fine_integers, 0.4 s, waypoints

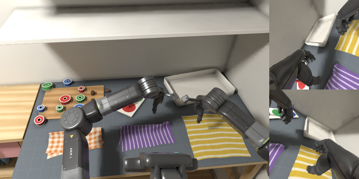R 664 -84 103, 0 0 -100, 99 15 0, 60, tips 15 9 125, 21 84 125, 4 84 125, -12 85 121, -27 84 111. L 664 104 104, 0 0 -100, -99 13 0, 60, tips 15 -10 124, 21 -84 125, 4 -84 126, -12 -85 121, -27 -86 109. Base. Camera -63 11 855, 72 20 -67, 28 -96 1
66418,-8441,10253,20522,23785,-19,5974,1481,950,12461,2110,8403,12524,376,8445,12526,-1210,8495,12142,-2674,8352,11071,66395,10365,10350,20711,-23591,-51,5963,1491,-957,12421,2122,-8426,12522,403,-8415,12553,-1248,-8487,12142,-2745,-8646,10907,0,0,0

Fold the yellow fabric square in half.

66404,-9415,10263,20464,23828,-22,5491,1481,1410,12460,2110,8148,12524,381,8376,12539,-1210,8195,12142,-2780,8424,10917,66119,9393,10353,20858,-23451,-49,5308,1491,-1576,12420,2122,-8167,12522,414,-8346,12514,-1248,-8187,12142,-2745,-8346,10907,18,13,-2
